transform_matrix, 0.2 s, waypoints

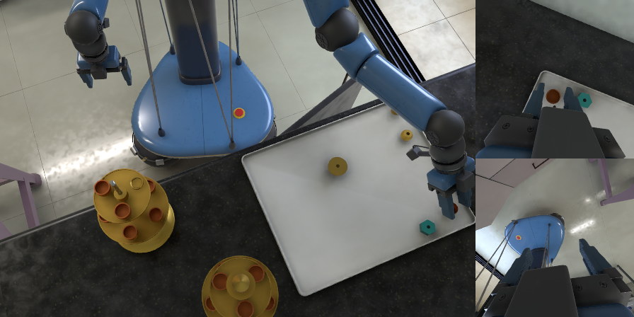R 240 -220 -1, 0 0 -100, 0 -100 0, 94. L 666 600 45, 56 32 -77, 50 -87 0, 41. Base. Camera 910 74 1062, -37 3 -93, 8 100 0
right matrix: 1.000 0.000 0.000 0.240 0.000 -1.000 0.000 -0.220 0.000 0.000 -1.000 -0.001; gripper: 0.094
left matrix: 0.662 0.500 0.558 0.666 0.385 -0.866 0.320 0.600 0.643 0.003 -0.766 0.045; gripper: 0.041
base: 0.000 0.000 0.000

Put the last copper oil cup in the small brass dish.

left matrix: 0.662 0.500 0.558 0.666 0.385 -0.866 0.319 0.600 0.643 0.003 -0.766 0.034
